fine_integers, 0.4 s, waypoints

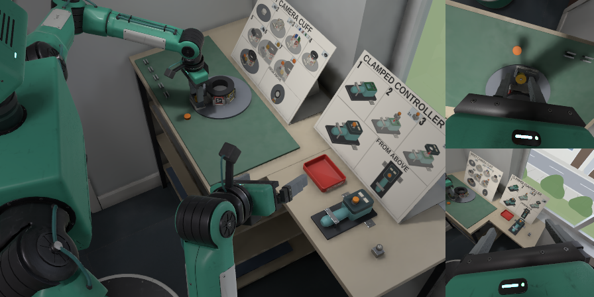R 499 -174 1315, 70 54 -48, 72 -56 42, 110. L 470 500 939, 0 1 -100, -27 96 1, 38. Base. Camera 309 -668 2023, 13 64 -76, 97 -25 -4
49864,-17408,131461,-22057,-14337,-15640,11000,46969,50015,93913,4200,-31131,-111,3841,0,0,0

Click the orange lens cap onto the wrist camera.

49780,-17455,131474,-22049,-14322,-15646,11000,42596,47308,91856,10379,-29653,-22,3835,-1,-3,-2
